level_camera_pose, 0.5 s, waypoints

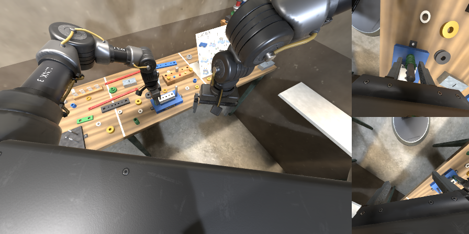R 133 400 246, 0 100 0, -99 0 12, 110. L -130 619 464, 0 100 0, -47 0 88, 42. Base. Camera 698, 0 88 48, 100 0 0
R533600311500600500401500512110 L467655366500600500453500588042 B500500500

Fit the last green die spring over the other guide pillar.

L466639364
